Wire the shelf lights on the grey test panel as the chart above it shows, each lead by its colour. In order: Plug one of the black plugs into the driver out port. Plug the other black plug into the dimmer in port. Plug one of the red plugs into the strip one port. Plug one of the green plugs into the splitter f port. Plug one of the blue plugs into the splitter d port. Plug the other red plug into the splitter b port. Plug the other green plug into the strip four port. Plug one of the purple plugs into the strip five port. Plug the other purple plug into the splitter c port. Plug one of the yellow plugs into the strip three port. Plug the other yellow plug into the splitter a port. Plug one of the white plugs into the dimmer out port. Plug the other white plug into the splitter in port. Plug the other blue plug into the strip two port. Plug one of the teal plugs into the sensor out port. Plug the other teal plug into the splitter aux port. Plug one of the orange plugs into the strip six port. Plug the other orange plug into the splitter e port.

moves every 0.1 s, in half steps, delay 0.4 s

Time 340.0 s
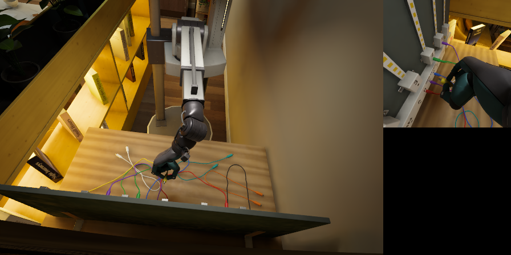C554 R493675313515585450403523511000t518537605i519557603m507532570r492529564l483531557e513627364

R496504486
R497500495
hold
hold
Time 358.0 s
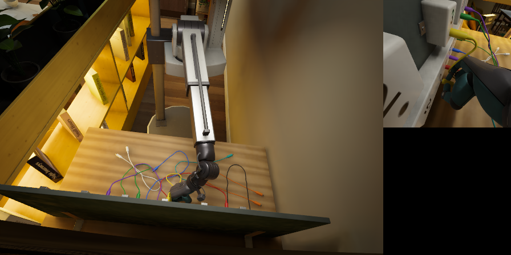C554 R506711297506587452402514512000t516537604i520558604m507533570r492529564l483531556e527660345

R498506489
R498506487
R499506485t507526478m500500499
R499506483
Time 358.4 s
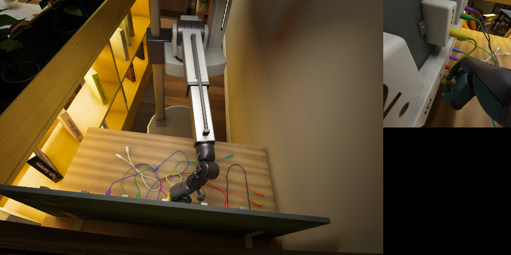C554 R506711296506587452402514512000t515537604i520557603m507533570r492529564l483531556e527660345

R498506480
R499506478
R501506479
R500506481
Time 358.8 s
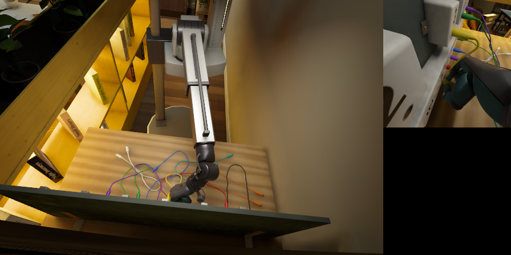C554 R506711295506587452402514512000t515538604i519557603m507533570r492529564l483531557e527660343

R499506483
R499506489
R500506494
R501506498
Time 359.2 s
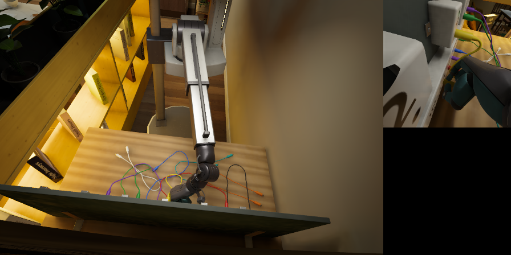C554 R506711294506587452402514512000t514538604i519557603m507533570r492529564l483531557e527660342

R500506500
R500506500
hold
hold
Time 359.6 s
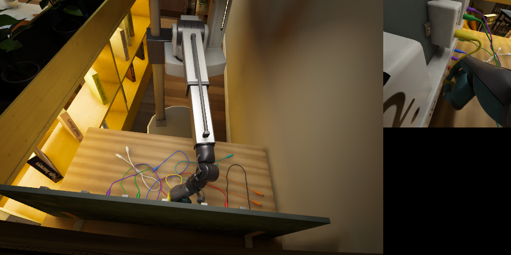C554 R505711294506587451402514512000t514538604i519557603m507533570r492529564l483531557e527660342

Rt506526479
Rt505520485i504482486m500500504r499500503l501500503
Rt503504495i501497497m499501511r499501506l501499507
Rt501493499i498508501m499502510r499502512l499501509
Rt502490500i498510502m499502512l499502511
Rt501489502i498510503m500503508r499501507l499502508
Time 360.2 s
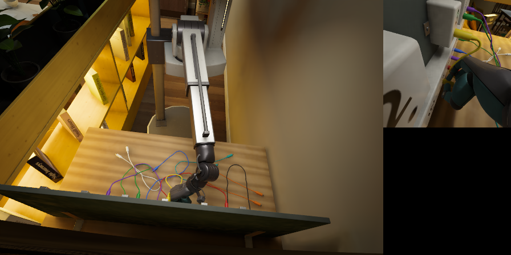C554 R506711295506587452402514512000t515538604i520557603m507533570r492529564l483531557e527660343

Rt501494501i498508502m500502506r500501503l500501505
Rt501499500
R498500499t500501499m500501502
R497496508l500500501
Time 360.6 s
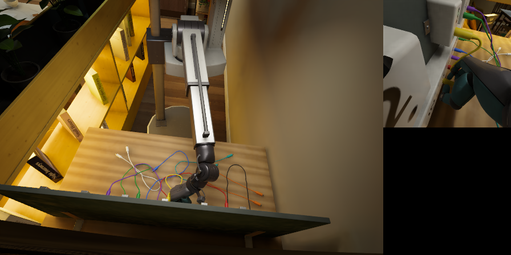C554 R506711295506587452402514512003t517531604i518564604m506534583r491531576l482532567e527660343

R496490518501498498500
R494478536503492499500i499501500
R489468551504486501500i500499500
R483458564508476503500i500497499
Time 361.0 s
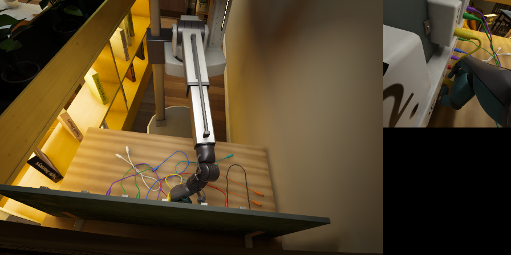C554 R506711295506587452402513512010t518528604i517569605m506536587r492532578l482532570e527660343

R476452570510468501500
R470452570510464501500
R469452566511460504500
R468454563513458504500i500499500
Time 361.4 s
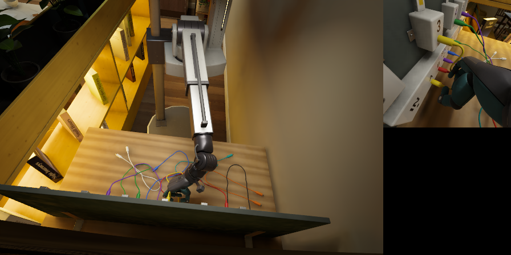C554 R504706304510589455401513504010t517528604i517570606m506536587r492532578l482532570e525656351

R468456559511456506500
R464458556510454508500
R465458554512454508500
R465462547512454508500
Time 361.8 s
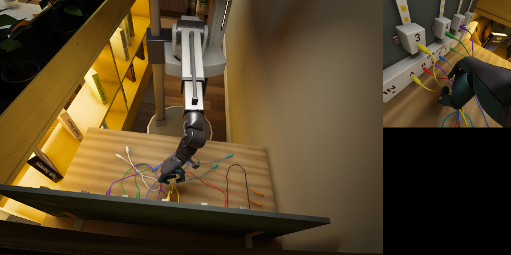C554 R499695320519592466403512477009t517528604i518568605m506536587r492532578l482532570e515645369

R466464544509452510500
R465468541509450511500
R464468537508450513500
R466472531506450513500
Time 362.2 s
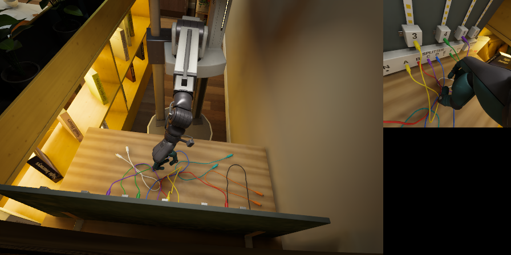C554 R491685333523596482416510446008t517528604i518567605m506536587r492532578l482532570e504636384

R468476527506448513500
R466480525504448512500
R465480522502446513500
R466484520502446513500
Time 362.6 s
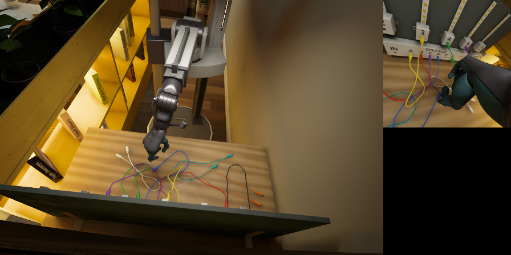C554 R485679342520598494437508422008t517528604i518567605m506536587r492532578l482532570e493628393

R466488518500446513500
R467490516498446512500
R467492516498446512500
R466494514499444510500
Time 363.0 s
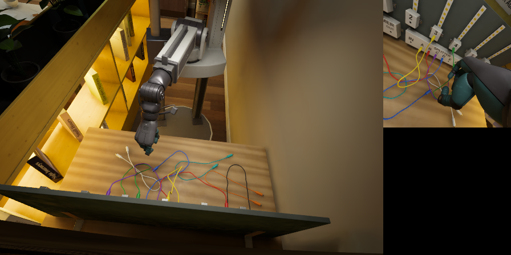C554 R476673348509600503477505403008t517528604i518567605m506536587r492532578l482532570e483624398

R466496514497444509500
R466498512496444507500
R466502512496442505500
R465506511497442503500
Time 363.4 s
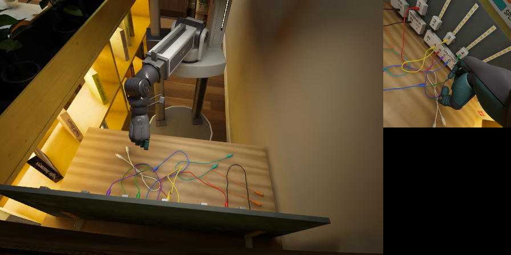C554 R469671353498600504518504402008t517528604i518567605m506536587r492532578l482532570e472622400

R465508511497442501500
R467512510498442499500
R467518510501440498500
R465528509503440497500
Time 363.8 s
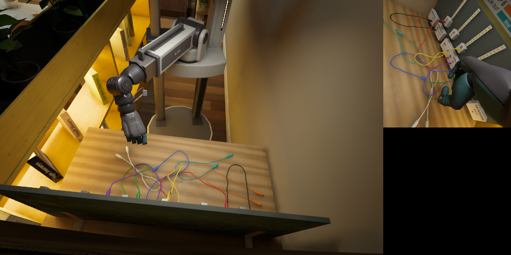C554 R462671355493600499553502415008t517528604i518567605m506536587r492532578l482532570e459621399

R465538509505442497500
R468548508509444499500
R470558507513446498500
R472570507515448499500
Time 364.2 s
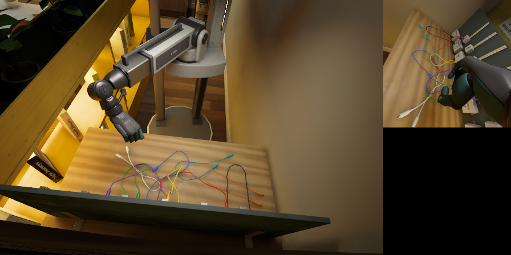C554 R453674358496600493587501452008t517528604i518567605m506536587r492532578l482532570e445624394

R474580508515450501500
R477582507516456501500
R479580506516462503500
R484570505513472504500
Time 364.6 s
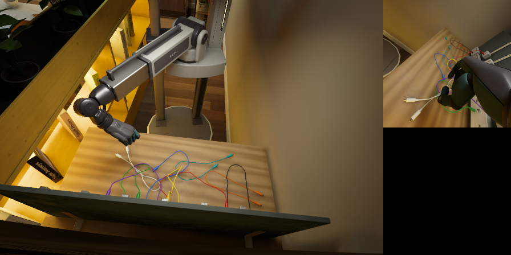C554 R447683361499600498599500487008t517528604i518567605m506536587r492532578l482532570e433632382

R490556505511480504500
R495538503508488503500
R498522499504496501500
R500510500
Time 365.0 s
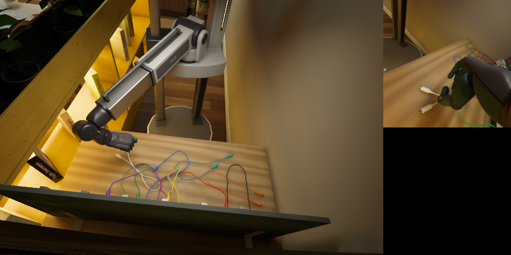C554 R441703363498600509597500524008t517528604i518567605m506536587r492532578l482532570e429648370

hold
hold
hold
R499508502513498504500
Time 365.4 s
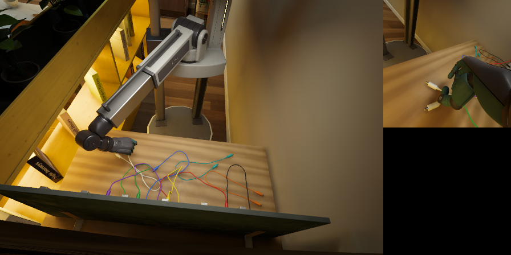C554 R440710364496599514595500531008t517528604i518567605m506536587r492532578l482532570e430657366

R498518506525496508500
R498520506519494506500
R498522506509496503500
R498532512509498503500
R495542515511498504500
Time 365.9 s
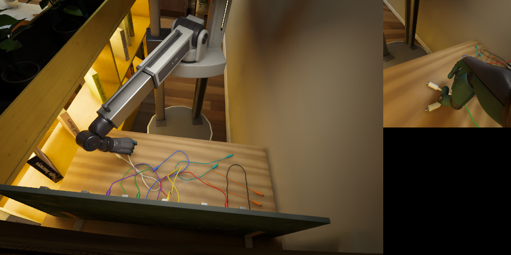C554 R440711365494598517595500531008t517528604i518567605m506536587r492532578l482532570e430658365

R496540513511498504500
R497532509509500505500
R499524504505500504500
R499516502504500501500
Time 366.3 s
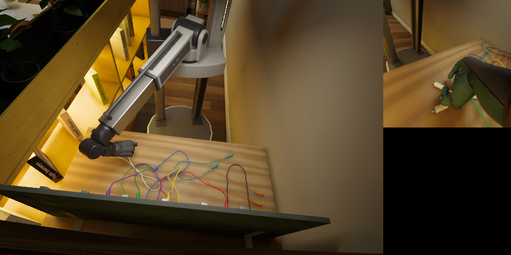C554 R439717367490595528594500534008t517528604i518567605m506536587r492532578l482532570e431665361

R500508500
R500506500
Ri500500501
Rt500501501
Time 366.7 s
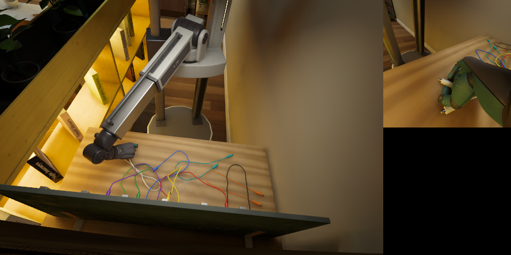C554 R438724370487593534594500534008t517528604i518567605m506536587r492532578l482532570e431672361

Ri500500501
Rt500505501i500496501
Rt500505500
Ri500496500
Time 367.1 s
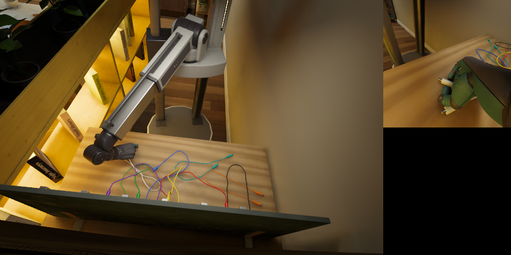C554 R438725370487593535594500534008t517528603i518567604m506536587r492532578l482532570e431673360

Ri501496500
Ri501496499
Rt499502501i500496500
Rt499503501i500496500
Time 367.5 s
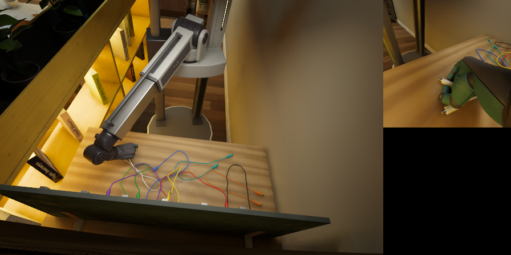C554 R438725370487593535594500534003t518532604i518563604m506536587r492532578l482532570e431673360

Rt500500501i499500500
Rt500506497i501494496m500499497r500499498l501500499
Rt501513493i503488491m500498496r500499496l501499496
Rt502517490i504484488m500498496l502499496
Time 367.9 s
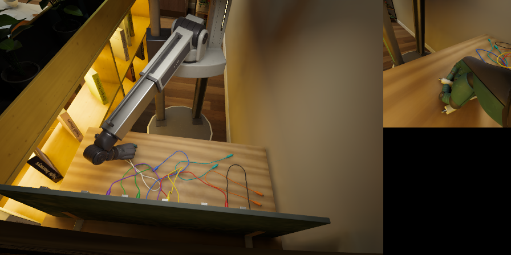C554 R438725370487593535594500534000t518534603i519559604m506536587r492532578l482532570e431673360

Rt501516491m500498496r500499496l502499496
R499496502498500499500t501518490i503484489m500498496r500499496l502500496
R501486504496502499500m500498496r500499496l501499496
R499468508494506498500t501516491i503485491m500499496r500499496l501499496
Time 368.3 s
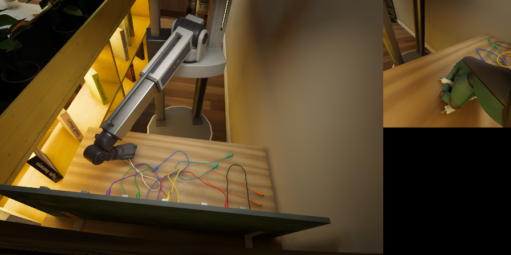C554 R438725370487593535594500534000t518536602i519558603m506535584r492531576l482531568e431673360

R499454510490512499500t501511493i501490495m500499496r500499496l500499496
R502444507485524499500t502508494i501494497m500499496r500499496
R505440504484536499500m500499496r500499496l500500498
R506446500484544499500t502509493i498492496m500499496r500499496l501501498
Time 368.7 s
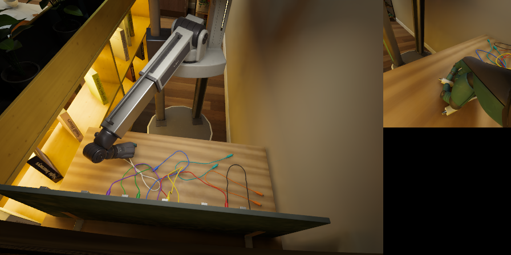C554 R438723371488594533594500533000t517536604i520557602m507533580r492530572l484530563e431672362

R507456498485548499500t502511492i499490494m500500496r500500496
R506468496485550499500t502512491i501488492l500501499
R505478497487552502500t502514490i503486491m500501498r500500497
R503486499489552502500t503516489i504484490m500501498
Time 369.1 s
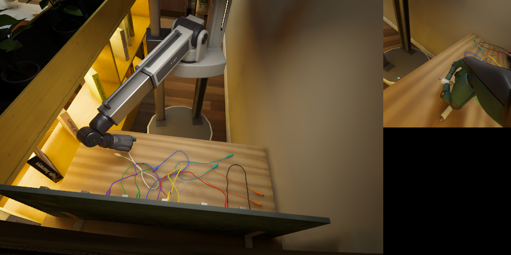C554 R439711372495597525599502513000t517537604i521558603m507532575r492528568l483530559e428659371

R500492500491552501500t503517487i504483488r500500497
R498496499496554501500
R497496501497556501500i504484489
R496494501501554498500
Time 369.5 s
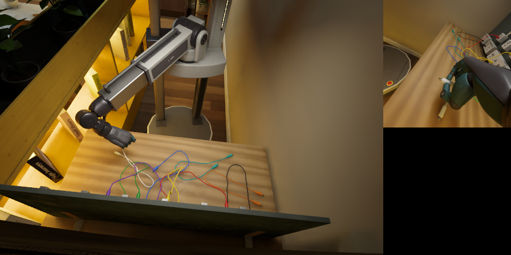C554 R440704371502599515596503474000t518537604i519558603m507532571r492528565l483531557e426651385

R494492500504554495500
R492488499505554491500
R491484501506552489500
R489482501507552485500
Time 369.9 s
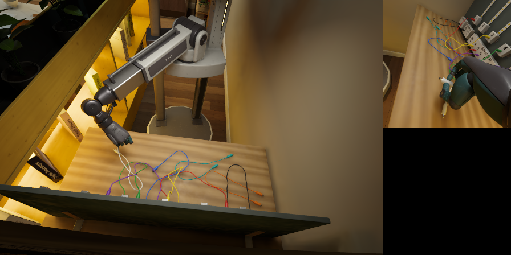C554 R440703371507599511577502437000t519537604i519557603m507533570r492528564l483531557e428649398

R487478500508552482500
R488476498507550479500
R488474498505550479500
R487472500501550477500t501516488i503486491l501500500
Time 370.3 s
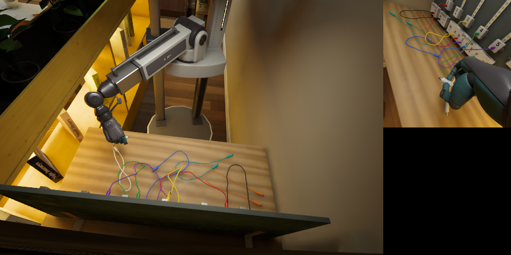C554 R438700371519598510546501411000t519537604i519557603m507533570r492528564l483531557e429648406

R490464499499548477500t501513490i503488493m500500499
R489446496499544478500i502489494
R489428494498538482500t500508494i501493497
R495416490498524489500t500508493i501492495
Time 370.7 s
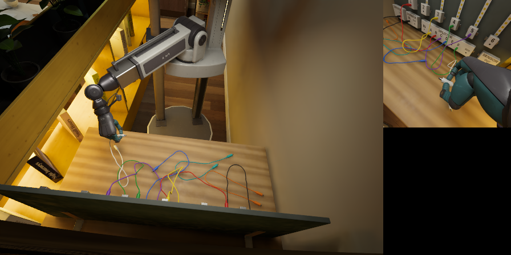C554 R435694371537593504509501400000t519537604i519557603m507533570r492528564l483531557e429645413

R498410489498512493500t500510492i500489493
R501406485498506493500t501512491i503487492
R502406482496506486500t501514490i503485490
R505416479492514474500t502515489i504484489
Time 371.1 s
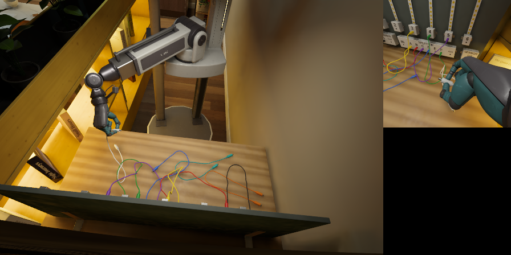C554 R433680370550586489478500402000t518537604i520559605m507533570r492528564l483531556e430639420

R508428477487522464500t502517487i504483487
R508436475484524459500i504483488
R509440473481526458500
R509440473478526459500
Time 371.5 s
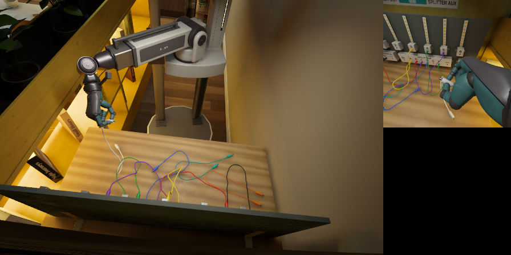C554 R434660367556581483471500404000t518537604i519558604m507532570r492528564l483531556e429624420

R509438473477526461500
R510428476480522466500
R511418480482518473500
R510410484489512484500
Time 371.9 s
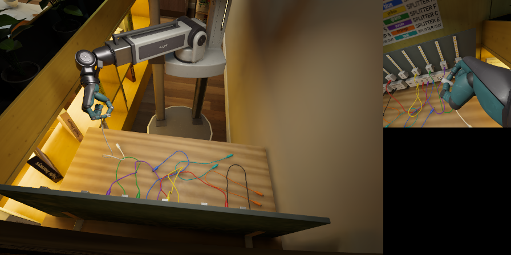C554 R436644361572558462453500411000t518537604i519558604m507532570r492528564l483531556e429620422

R508408490494506492500
R509406492
R508404494497500497500
R508404503494500494500
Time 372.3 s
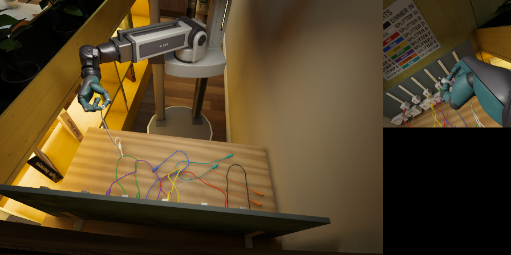C554 R438626356576534444441500420000t519537604i519558604m507532570r492528564l483531556e433617424

R508404509492502491500
R508404513489502488500
R510404514487502487500
R508408515489504488500
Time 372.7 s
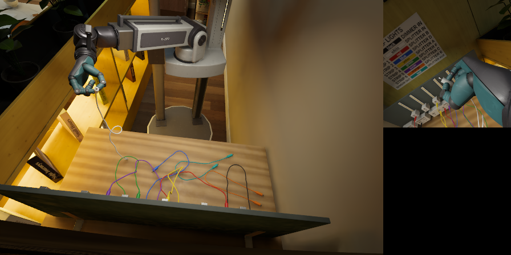C554 R439605356576530442439501421000t519537604i519558604m507532570r492528564l483531556e435602424

R506414515492502491500
R504430512496500494500
R501446509
R501464504499500497500
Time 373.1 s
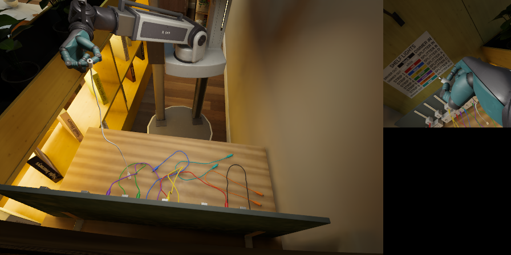C554 R441583359577520439438500422000t519537604i519558604m507532570r492528564l483531556e436588427

R501480503
R502492501
hold
R501500496
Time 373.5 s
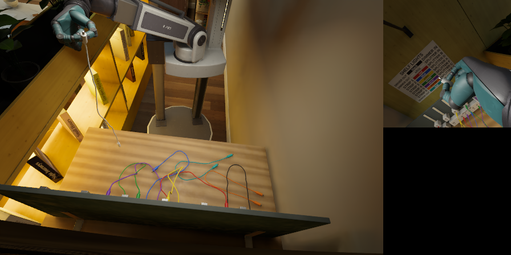C554 R442569362577516438437500422000t519537604i519558604m507532570r492528564l483531556e437577430

hold
hold
hold
R501502496
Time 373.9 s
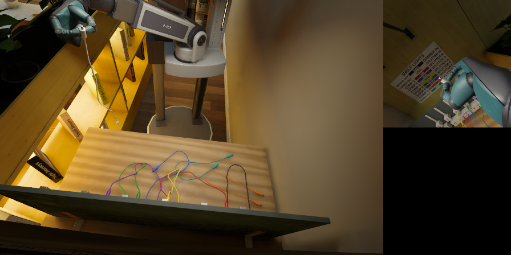C554 R442567363577515438437500422000t519537604i519558604m507532570r492528564l483531556e437575430

R502502494
hold
Rt501517486i503484490
hold
